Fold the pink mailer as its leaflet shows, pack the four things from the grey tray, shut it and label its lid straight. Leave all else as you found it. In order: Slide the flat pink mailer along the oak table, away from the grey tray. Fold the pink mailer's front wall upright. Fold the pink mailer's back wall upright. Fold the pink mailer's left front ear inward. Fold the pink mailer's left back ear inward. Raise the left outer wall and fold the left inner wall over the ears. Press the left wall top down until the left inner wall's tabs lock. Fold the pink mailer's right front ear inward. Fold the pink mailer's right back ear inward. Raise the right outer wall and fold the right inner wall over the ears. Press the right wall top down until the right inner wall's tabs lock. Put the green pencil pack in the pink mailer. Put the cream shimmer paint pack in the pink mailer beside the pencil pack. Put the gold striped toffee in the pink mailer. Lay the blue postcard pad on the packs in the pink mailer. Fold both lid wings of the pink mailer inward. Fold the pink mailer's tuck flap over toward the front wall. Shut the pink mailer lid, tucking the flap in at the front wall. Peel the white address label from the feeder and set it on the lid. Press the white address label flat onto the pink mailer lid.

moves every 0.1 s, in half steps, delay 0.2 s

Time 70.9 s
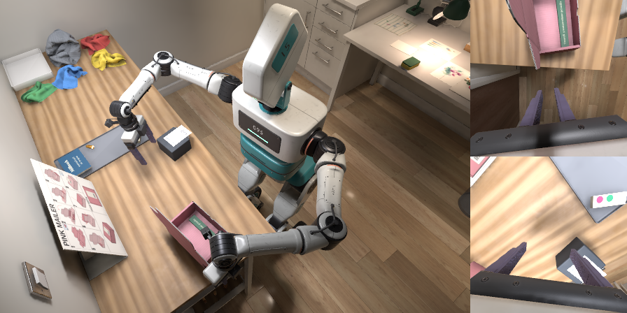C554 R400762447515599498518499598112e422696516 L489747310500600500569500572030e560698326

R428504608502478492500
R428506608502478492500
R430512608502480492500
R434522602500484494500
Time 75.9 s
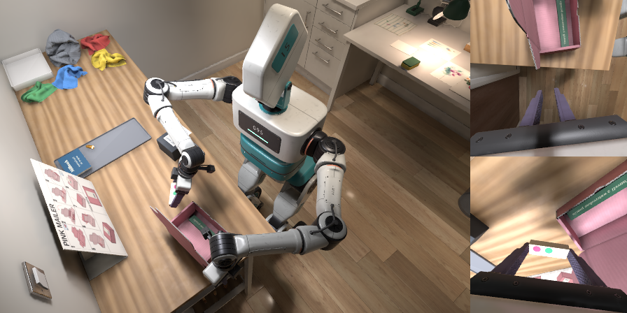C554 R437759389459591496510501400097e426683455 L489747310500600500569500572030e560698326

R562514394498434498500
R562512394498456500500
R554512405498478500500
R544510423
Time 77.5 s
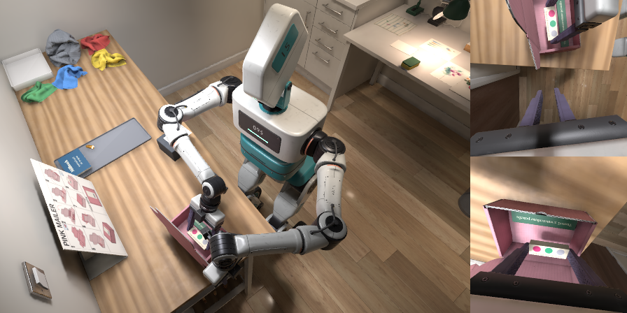C554 R460774351472591471572500431097e439695431 L489747310500600500569500572030e560698326

R500528500500498500512
hold
R500502500500500500500
hold
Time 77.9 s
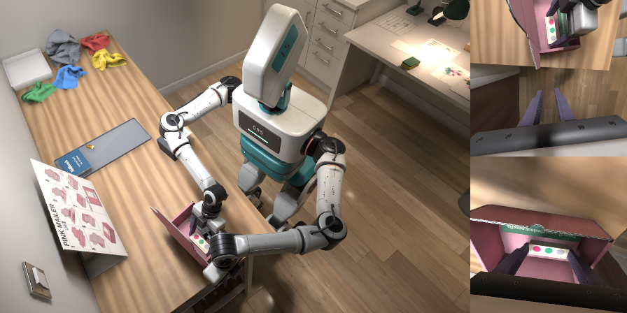C554 R460785351472591471573500431097e439701430 L489747310500600500569500572030e560698326

hold
hold
R500458500
R498414500
R493388510
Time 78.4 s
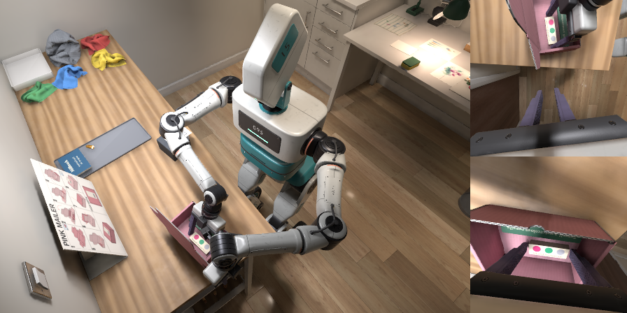C554 R460786351472591471573500431109e439701430 L489747310500600500569500572030e560698326

R486390527
R464428562500502500500
R442472596500508500500
R430496612500516500500
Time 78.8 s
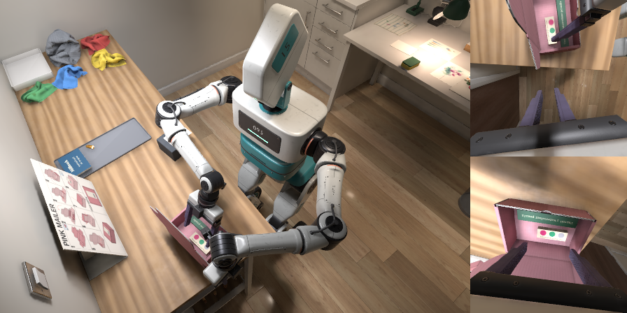C554 R459764353472591470573500431109e437689435 L489747310500600500569500572030e560698326

R429500616500522502460e454486599
R431502616500524502460e462488600
R429502614500526502460
R422504611502526502460
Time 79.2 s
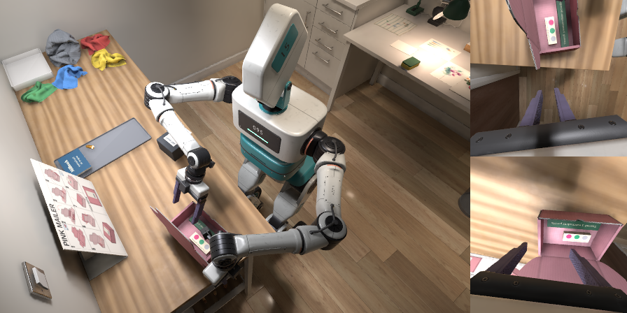C554 R445760376469591472565499424109e425685456 L489747310500600501569500572030e560698326

R416506605502526502460
R405506594500526502464
R395506586500526502500
R391506581502524502500e503518588
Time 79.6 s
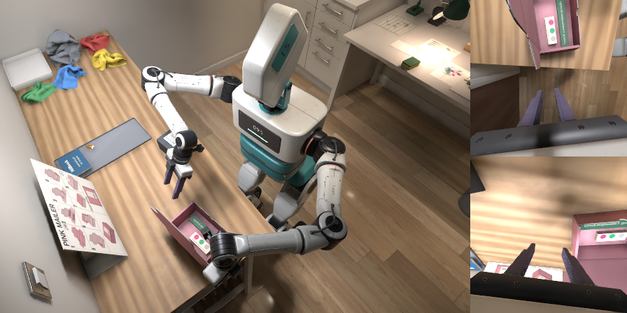C554 R428760399463590478550499414069e418686480 L489747310500600500569500572030e560698326

R390506575500524504500e508516576
R390504573500526504500
R390504575500526504500
R390506577500524504500
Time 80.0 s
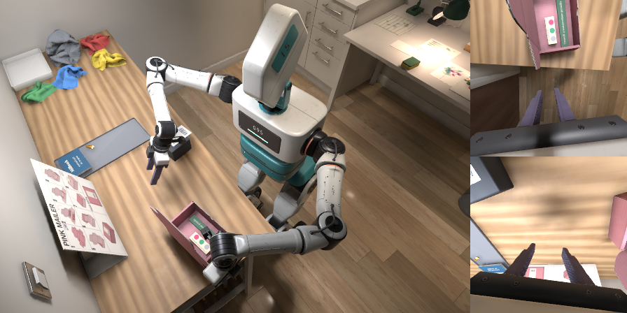C554 R407761415459590484536500407069e418691500 L489747310500600500569500572030e560698326

R390506575500524504500
R390506573500526504500
R390506573500526504500e505508516
R390504575500524504500e502504508
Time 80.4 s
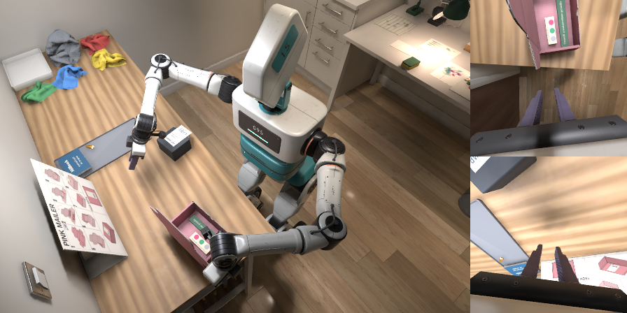C554 R380763433455589493515500401033e420697512 L489747310500600500569500572030e560698326

R388502575500524504500e500502502
R390506575500524504500e495502490
R390506573500524504500
R390504573500524504500
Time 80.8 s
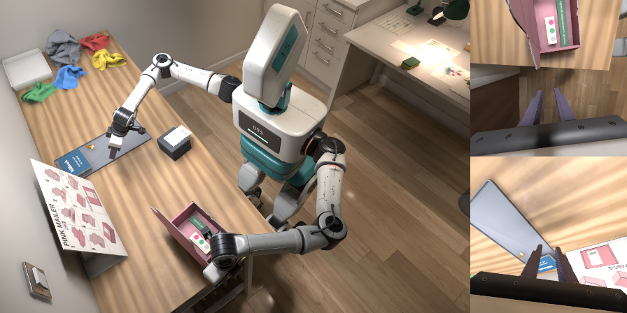C554 R358764448453588501498500400033e421698515 L489747310500600500569500572030e560698326

R392502570500524504500
R400506564502520504500
R407510558500514504500
R423528547500510504500
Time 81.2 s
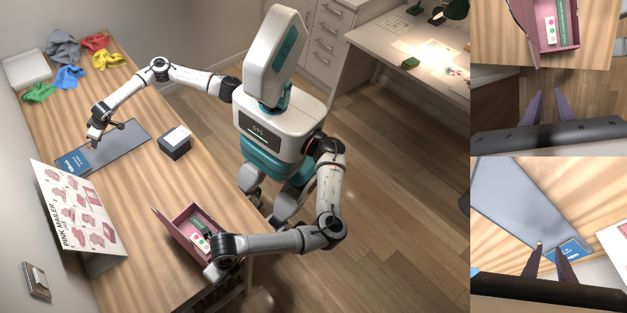C554 R331765466453588511478500403033e419699508 L489747310500600500569500572030e560698326

R444556533
R467558514
R486530503
hold
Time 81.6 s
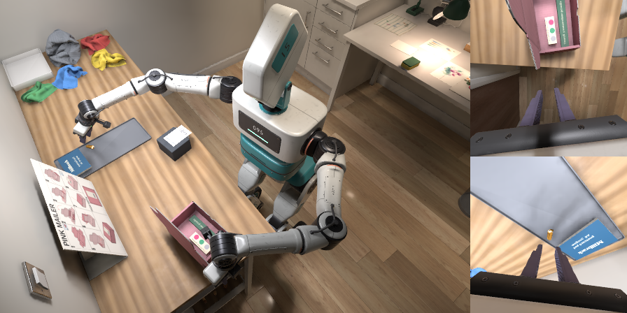C554 R316770477453587515470500405033e415705495 L489747310500600500569500572030e560698326

hold
hold
hold
R502528498
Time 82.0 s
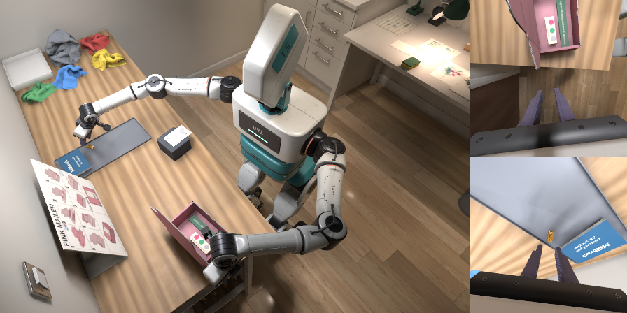C554 R313776478452587515470500405033e415707493 L489747310500600500569500572030e560698326

R502552496
R500552498
R500536498
R502518498
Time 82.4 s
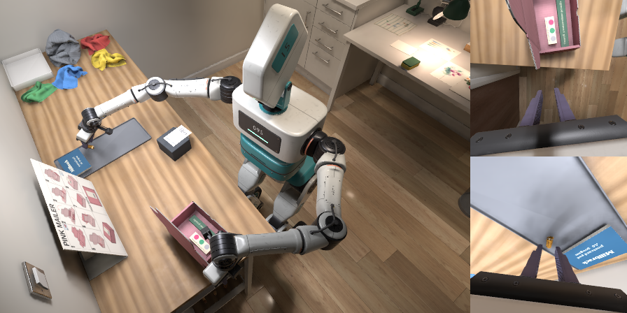C554 R313783477452587515470500405033e415710492 L489747310500600500569500572030e560698326

hold
hold
R500500500500500500480
hold
hold
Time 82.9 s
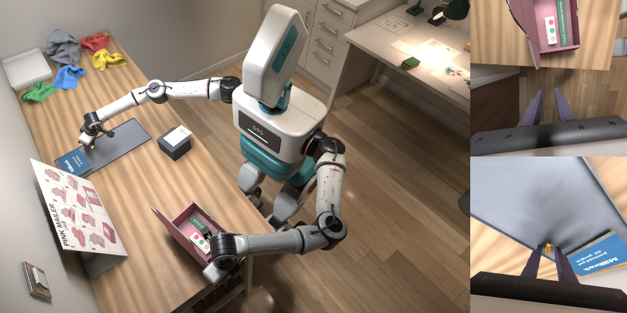C554 R313786477452586515470500405033e415713491 L489747310500600500569500572030e560698326

hold
hold
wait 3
R506458496
R517420489500498500500
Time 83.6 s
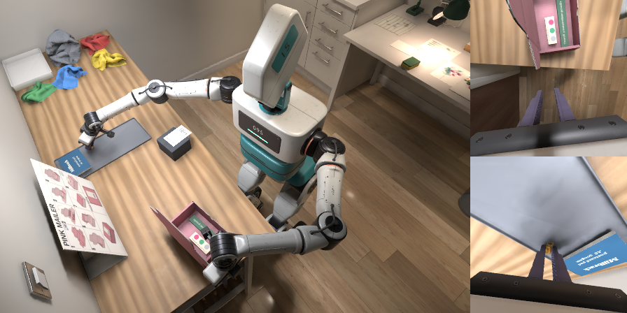C554 R313786477452586515470500405016e415713491 L489747310500600500569500572030e560698326

R539418476500492500500
R556436463500488500500e518452569
R571448454500484500500
R589458443500478500500
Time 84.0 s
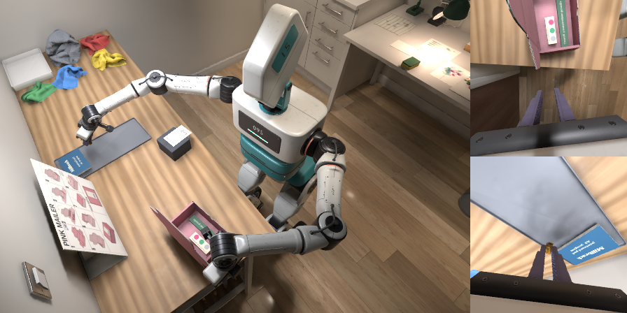C554 R317774474451586514473500404016e416704499 L489747310500600500569500572030e560698326

R600466432500474502500
R604468430500474502500
R606472428500474500500
R608478428500474500500
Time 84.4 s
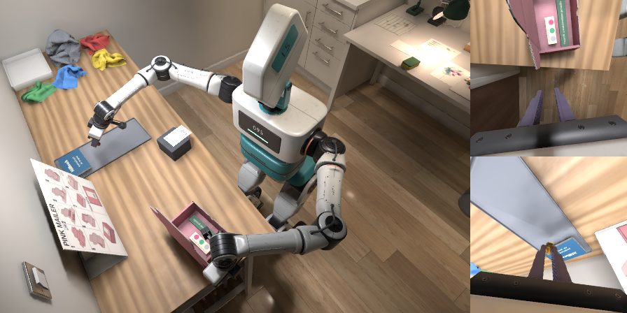C554 R336764462448585506488500401016e421699514 L489747310500600501569499572030e560698326

R608486428500472500500e507492512
R608494428500472500500
R608498426500474500500
R608502426500474502500
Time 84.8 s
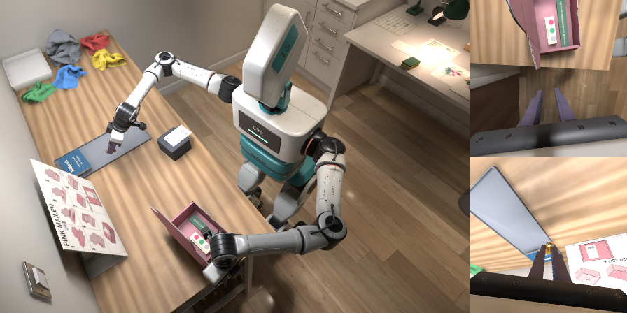C554 R359758447446584495508500400016e423699520 L489747310500600500569499572030e560698326

R608502426500472502500
R608502426498472500500e490478465
R608502426498474500500e485478455
R608500426498474500500e485478445
